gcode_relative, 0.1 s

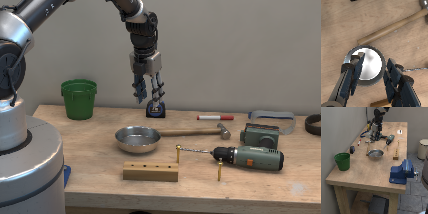R 648 178 1053, 22 7 -97, 27 -96 -1, 48. Camera -435 -976 1666, 65 66 -38, 72 -69 4

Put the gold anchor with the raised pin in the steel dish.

G91 G1 X1.8 Y-23.1 Z-0.6 A-0.2 B1.1 C-2.1 S47.8
